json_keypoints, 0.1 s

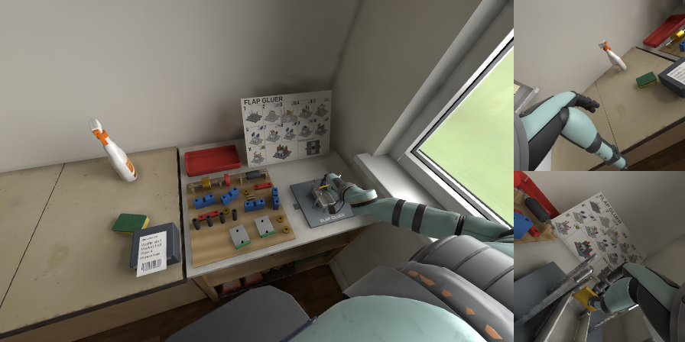R 378 -498 788, 34 -14 -93, 91 -20 37, 1, tips 13 32 105, 18 44 106, 3 46 105. L 338 395 1030, -1 0 -100, -100 0 1, 81, tips 13 10 103, 18 -89 104, 3 -90 105. Base. Head -27 44. Camera 117 -38 1386, 56 -33 -76, -46 -89 5
{"right": {"points": [337.3, -480.8, 899.9, 369.0, -495.6, 784.6, 387.7, -499.7, 792.2], "thumb": [12.6, 31.9, 104.7], "index": [17.9, 44.3, 105.8], "middle": [3.3, 45.9, 104.8]}, "left": {"points": [338.5, 394.9, 1150.2, 287.5, 394.6, 1030.5, 388.1, 395.0, 1030.0], "thumb": [12.8, 10.4, 103.3], "index": [17.8, -89.1, 104.2], "middle": [3.5, -89.6, 105.2]}, "base": [0.0, 0.0, 0.000], "head": [-0.477, 0.771]}

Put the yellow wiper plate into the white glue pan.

{"right": {"points": [337.1, -482.5, 899.6, 369.0, -495.1, 784.1, 387.2, -499.2, 791.4], "thumb": [14.0, 43.4, 100.7], "index": [17.1, 35.1, 103.0], "middle": [3.5, 43.0, 103.5]}, "left": {"points": [338.5, 394.8, 1150.3, 287.6, 394.4, 1030.6, 388.2, 394.8, 1030.0]}, "base": [0.1, 0.0, 0.000]}
